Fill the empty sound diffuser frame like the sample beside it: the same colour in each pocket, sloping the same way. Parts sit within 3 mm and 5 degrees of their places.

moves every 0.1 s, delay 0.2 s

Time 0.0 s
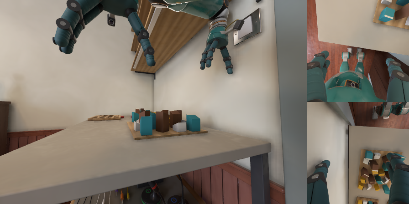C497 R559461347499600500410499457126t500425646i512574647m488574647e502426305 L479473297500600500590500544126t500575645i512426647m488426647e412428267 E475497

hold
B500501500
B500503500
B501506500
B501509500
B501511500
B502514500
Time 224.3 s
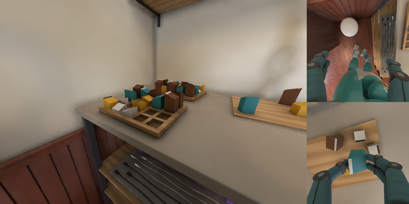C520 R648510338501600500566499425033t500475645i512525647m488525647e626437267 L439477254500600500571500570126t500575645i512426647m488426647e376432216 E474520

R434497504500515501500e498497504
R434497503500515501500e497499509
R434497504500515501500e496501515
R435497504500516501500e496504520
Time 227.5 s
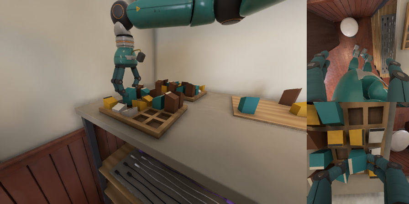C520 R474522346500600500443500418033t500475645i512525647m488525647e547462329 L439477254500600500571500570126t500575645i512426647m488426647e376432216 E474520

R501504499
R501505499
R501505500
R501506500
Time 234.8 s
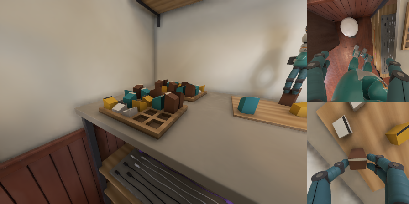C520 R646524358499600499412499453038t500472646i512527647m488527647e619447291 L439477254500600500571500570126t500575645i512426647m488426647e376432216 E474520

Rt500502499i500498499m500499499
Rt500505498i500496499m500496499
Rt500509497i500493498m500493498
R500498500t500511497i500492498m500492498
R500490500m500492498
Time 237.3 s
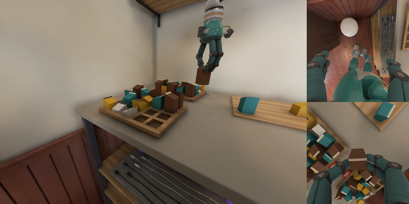C520 R545500357500600500520500402034t500475645i512525647m488525647e604447308 L439477254500600500571500570126t500575645i512426647m488426647e376432216 E474520

R437493500500478500500
R438494500500478500500e451500522
R438494500500479501500
R438496500501480501500
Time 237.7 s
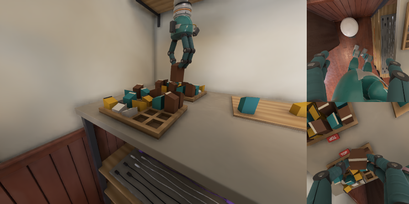C520 R518497357500600499552499415033t500475645i512525647m488525647e586450320 L439477254500600500571500570126t500575645i512426647m488426647e376432216 E474520

R439501500501481500500
R444511501501482500500
R452522500500485500500
R472534500500491501500
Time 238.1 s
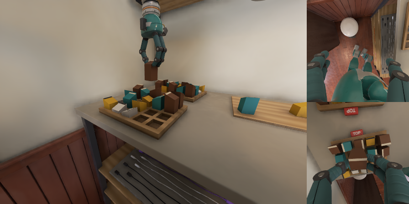C520 R492497357500600500575500434033t500475645i512525647m488525647e563450327 L439477254500600500571500570126t500575645i512426647m488426647e376432216 E474520

R490539500
R501535501
R501525500
R500516500
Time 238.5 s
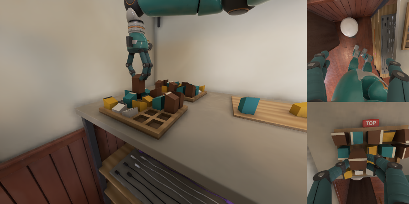C520 R482511357500600499582500443033t500475645i512525647m488525647e551457328 L439477254500600500571500570126t500575645i512426647m488426647e376432216 E474520

R500510499
R501505500
hold
hold
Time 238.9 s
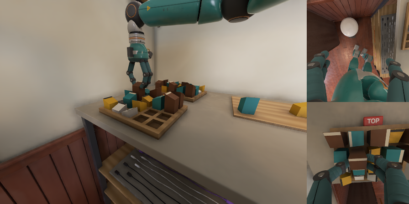C520 R482518357499600500582500442033t500475645i512525647m488525647e552461329 L439477254500600500571500570126t500575645i512426647m488426647e376432216 E474520

hold
R499503499500500499500
R499507499
R500508499
R500506500
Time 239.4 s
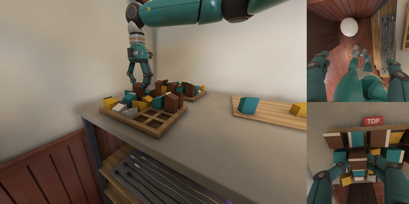C520 R482518357500600500582500442033t500475645i512525647m488525647e551461329 L439477254500600500571500570126t500575645i512426647m488426647e376432216 E474520

R500505500
R500505500
R500505500
R500504500
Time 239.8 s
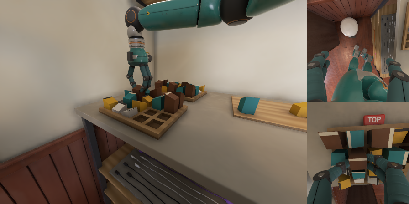C520 R482521357500600500582500442033t500475645i512525647m488525647e551463329 L439477254500600500571500570126t500575645i512426647m488426647e376432216 E474520

hold
hold
hold
Rt500505499i500496499m500496499
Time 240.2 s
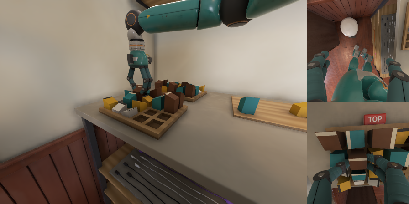C520 R482523357500600500582500442033t500475645i512525647m488525647e551464329 L439477254500600500571500570126t500575645i512426647m488426647e376432216 E474520

Rt500499500i500499500m500499500
Rt500498500i500502500m500502500
Rt500498500i500503500m500503500
Rt500497500i500504500m500504500
Rt500496500i500504500m500504500
hold
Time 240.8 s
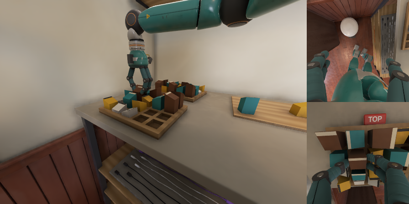C520 R482523357500600500582500442038t500472646i512527647m488527647e551464329 L439477254500600500571500570126t500575645i512426647m488426647e376432216 E474520

hold
Rt500498500
hold
R500495500t500498500
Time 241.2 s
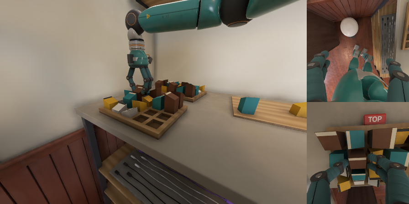C520 R482523357500600500582500442044t500469646i512531647m488531647e551464329 L439477254500600500571500570126t500575645i512426647m488426647e376432216 E474520

R500485500
R507475500
R519471499
R536476497
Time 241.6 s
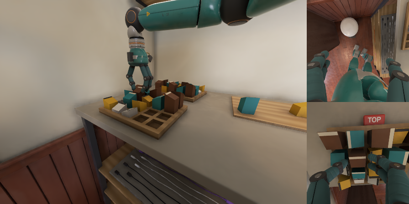C520 R482520357500600500582500442046t500468646i512531647m488531647e551462329 L439477254500600500571500570126t500575645i512426647m488426647e376432216 E474520

R551485496500501500500t500501500
R561494496
R564499495500501500500e559491484
R564501495499501500500
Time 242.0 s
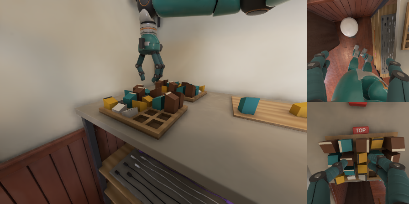C520 R496510356500600500581500442046t500467646i512531647m488531647e565457328 L439477254500600500571500570126t500575645i512426647m488426647e376432216 E474520

R564502495499502500500
R564503496
R564504495500501500500
R563504495500501499500
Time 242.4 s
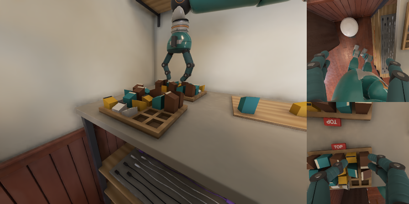C520 R523510354500600500580500440046t500468646i512531647m488531647e590453319 L439477254500600500571500570126t500575645i512426647m488426647e376432216 E474520

R563503495500502499500
R563503496
R564503496500501500500
R564503495499501500500
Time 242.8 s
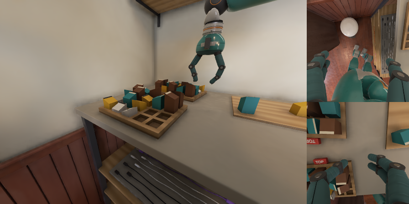C520 R551512352500600500579500439046t500468646i512531647m488531647e608449305 L439477254500600500571500570126t500575645i512426647m488426647e376432216 E474520

R564503495500502500500
R564503496500502499500
R564503495500502499500e512490472
R564503495
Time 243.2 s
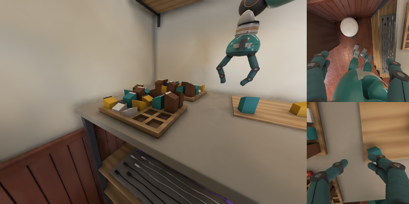C520 R578513350499600500578501437046t500468646i512531647m488531647e619442289 L439477254500600500571500570126t500575645i512426647m488426647e376432216 E474520

R564503496500501500500
R564504495500501499500
R563504495500502499500
R563503495
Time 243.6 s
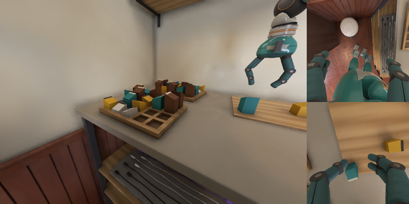C520 R605515349499600500576500435046t500468646i512531647m488531647e623438278 L439477254500600500571500570126t500575645i512426647m488426647e376432216 E474520

R564503495
R564505495500501500500
R563508495
R558511496500501499500
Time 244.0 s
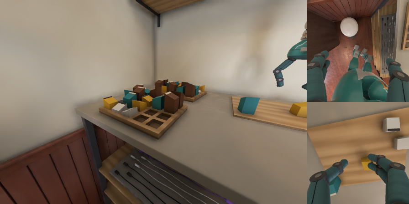C520 R633516347500600500575500434046t500468646i512531647m488531647e624437275 L439477254500600500571500570126t500575645i512426647m488426647e376432216 E474520

R550514497
R536516498
R521516499
R510512499
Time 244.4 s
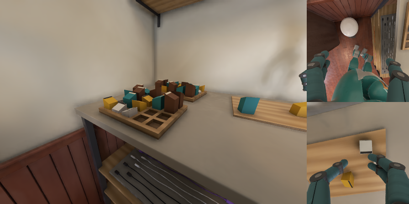C520 R657521345499600499574500433046t500468646i512531647m488531647e622442282 L439477254500600500571500570126t500575645i512426647m488426647e376432216 E474520

R504505499500501499500
hold
hold
hold
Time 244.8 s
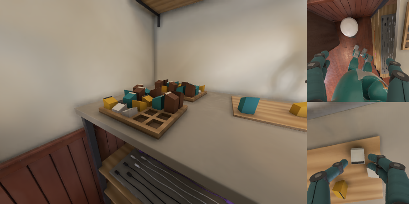C520 R663526344500600500574500432046t500468646i512531647m488531647e621446286 L439477254500600500571500570126t500575645i512426647m488426647e376432216 E474520

R499506501
R498512501
R498516500
R500517500
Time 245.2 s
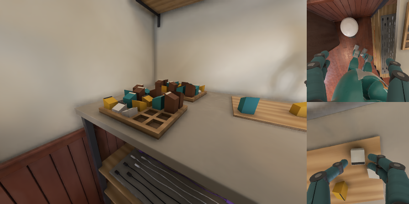C520 R663527345500600500573500432046t500468646i512531647m488531647e621446287 L439477254500600500571500570126t500575645i512426647m488426647e376432216 E474520

R500514500
R500510500
hold
hold
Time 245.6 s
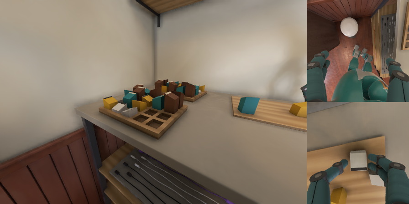C520 R662534345500600500573500432046t500468646i512531647m488531647e621448289 L439477254500600500571500570126t500575645i512426647m488426647e376432216 E474520

hold
R500500500t500505500i500495500m500495500
hold
Rt500505500i500495500m500495500
Rt500505500i500495500m500495500
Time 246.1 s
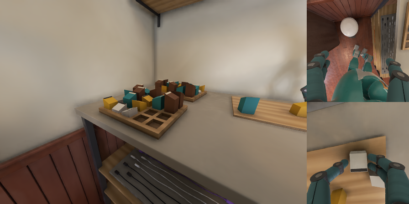C520 R662534345500600500573500432041t500470646i512529647m488529647e621448289 L439477254500600500571500570126t500575645i512426647m488426647e376432216 E474520

Rt500501500i500495500m500495500
Rt500502499i500498499m500498499
Rt500506498i500496499m500496499
Rt500511497i500494498m500494498
R500495500t500512497i500493498m500493498
R500485500i500492498
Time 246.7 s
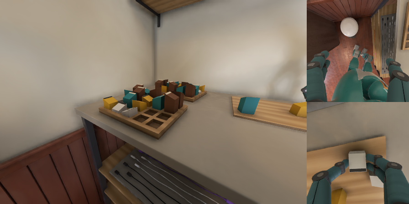C520 R662534345500600500573500432035t500473646i512525647m488525647e621448289 L439477254500600500571500570126t500575645i512426647m488426647e376432216 E474520

R498472499m500492498
R493463498
R479464496499499501500e507484474
R460473493
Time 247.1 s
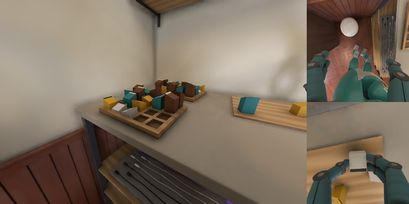C520 R662528344500600500573500432033t500475645i512525647m488525647e621446286 L439477254500600500571500570126t500575645i512426647m488426647e376432216 E474520

R446483491500499500500
R441489488500499500500
R438494488500499501500e502487476
R437497489500498501500e501491482
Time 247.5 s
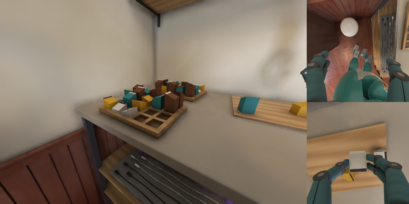C520 R647516342500600499574499433033t500475645i512525647m488525647e624437274 L439477254500600500571500570126t500575645i512426647m488426647e376432216 E474520

R436498489e500493488
R436498488499499501500e499495494
R436498488499499501500e499497499
R437498488500498501500e498499504
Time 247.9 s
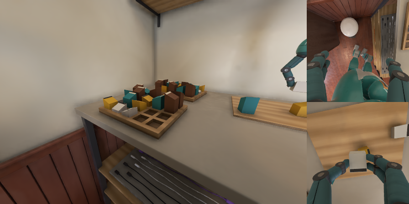C520 R621514337501600500576499435033t500475645i512525647m488525647e625433265 L439477254500600500571500570126t500575645i512426647m488426647e376432216 E474520

R437498488500498501500e498501509
R437498488e498505515
R437498489500499501500
R437498489500498501500
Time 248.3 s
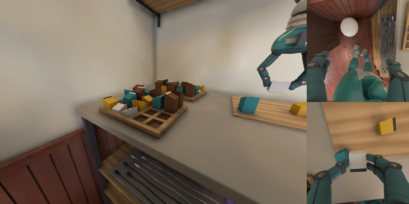C520 R594513331501600500577499436033t500475645i512525647m488525647e624432267 L439477254500600500571500570126t500575645i512426647m488426647e376432216 E474520

R437498488
R437498488499499501500
R438498488499499501500
R437498488499499501500
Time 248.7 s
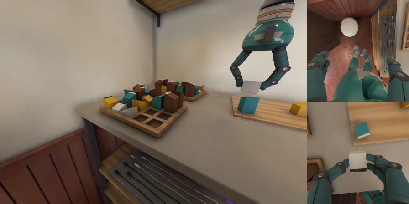C520 R567511326501600500579500438033t500475645i512525647m488525647e622436278 L439477254500600500571500570126t500575645i512426647m488426647e376432216 E474520

R437498488500499501500
R437498489500498501500e459525554
R438499488e450522551
R437500488500499500500e444520547
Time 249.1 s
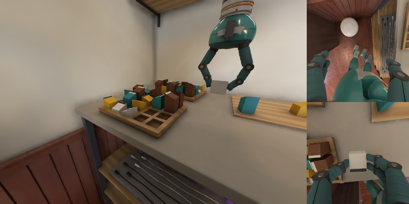C520 R540510321500600500580500440033t500475645i512525647m488525647e612447300 L439477254500600500571500570126t500575645i512426647m488426647e376432216 E474520

R438504488e438521541
R438508489500499500500e436517533
R448517489 Le499502501
R467528493500499501500
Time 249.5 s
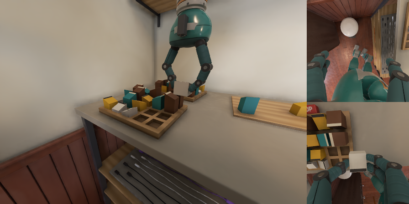C520 R514510316500600500581500441033t500475645i512525647m488525647e588456320 L439477254500600500571500570126t500575645i512426647m488426647e376432216 E474520

R486535496
R496529499
R500522500
R500515500
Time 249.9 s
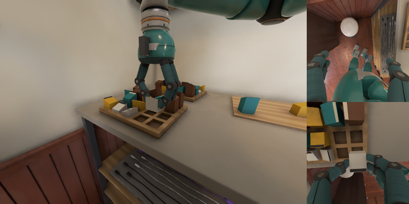C520 R498521313500600500582499442033t500475645i512525647m488525647e572464327 L439477254500600500571500570126t500575645i512426647m488426647e376432217 E474520

R500508500
R500503500
hold
hold
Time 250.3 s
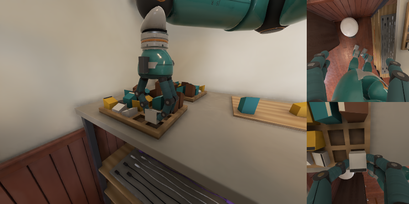C520 R498528313500600500582500442033t500475645i512525647m488525647e572468327 L439477254500600500571500570126t500575645i512426647m488426647e376432217 E474520

R501502500
R501505500500499500500
R501506500
R500506500
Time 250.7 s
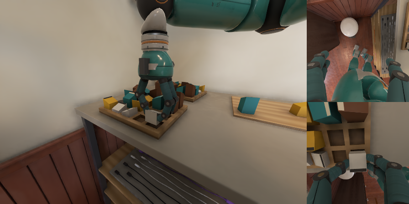C520 R498529313500600500582500442033t500475645i512525647m488525647e572468327 L439477254500600500571500570126t500575645i512426647m488426647e376432217 E474520

R500506500
R500506500
R500506500
R500507500
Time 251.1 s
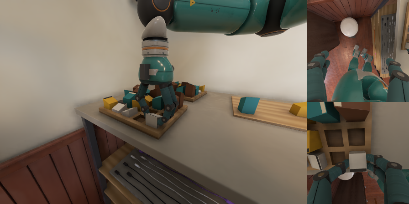C520 R498532313500600500582500443033t500475645i512525647m488525647e572470327 L439477254500600500571500570126t500575645i512426647m488426647e376432217 E474520

hold
hold
hold
Rt500507498i500494498m500494498
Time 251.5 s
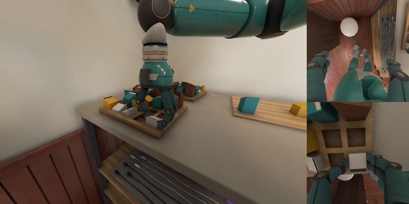C520 R498534313500600500582500443033t500475645i512525647m488525647e572471327 L439477254500600500571500570126t500575645i512426647m488426647e376432217 E474520

Rt500503500i500498500m500498500
Rt500499500i500501500m500501500
Rt500498500i500502500m500502500
Rt500497500i500504500m500504500
Rt500496500i500505500m500504500
Rt500496500m500504500
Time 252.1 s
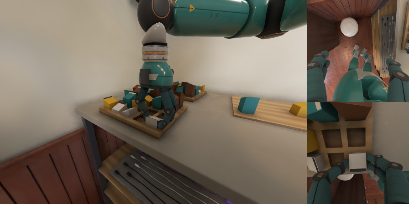C520 R498534313500600500582500443037t500472646i512527647m488527647e572471327 L439477254500600500571500570126t500575645i512426647m488426647e376432217 E474520

Ri500503500
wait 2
R500499500
R500490500
R500479500
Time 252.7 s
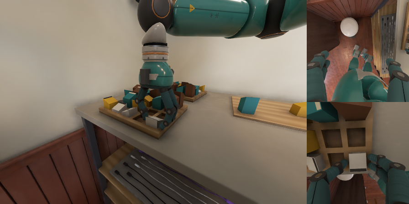C520 R498534313500600500582500443046t500468646i512531647m488531647e572471327 L439477254500600500571500570126t500575645i512426647m488426647e376432217 E474520

R500466500
R503458501500501500500e503475499
R517459504500504500500
R534466507500508500500
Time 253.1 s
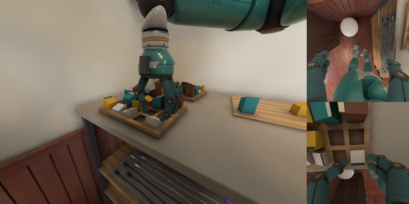C520 R498525313500600500582500443046t500468646i512531647m488531647e572467327 L439477254500600500571500570126t500575645i512426647m488426647e376432217 E474520

R549478510500512500500
R558490512500514499500
R561498511499515499500
R561501511499515500500
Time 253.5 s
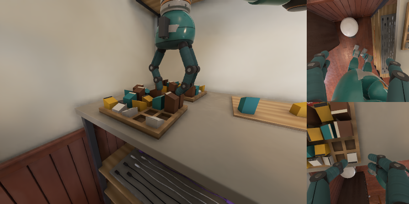C520 R511511315499600500575501434046t500468646i512531647m488531647e586457321 L439477254500600500571500570126t500575645i512426647m488426647e376432217 E474520

R561503510500516500500
R562503509500516499500
R562503509500517499500
R562503508500518500500e525473445
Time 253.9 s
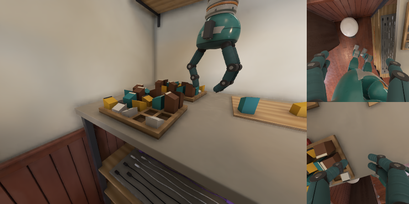C520 R537511320499600500559500419046t500468646i512531647m488531647e610448302 L439477254500600500571500570126t500575645i512426647m488426647e376432217 E474520

R562503507501518500500e518477448
R562502506501517499500
R562503506500517499500
R562503505500518499500
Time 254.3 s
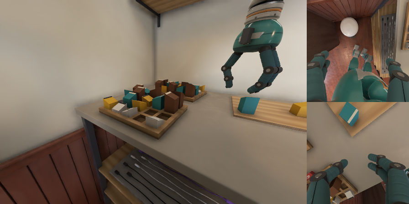C520 R564513323499600500536500407046t500468646i512531647m488531647e622436279 L439477254500600500571500570126t500575645i512426647m488426647e376432217 E474520

R562503504500518499500
R562503503500518500500e502494477
R563503503500518500500e502497482
R562503502500518499500e501498487
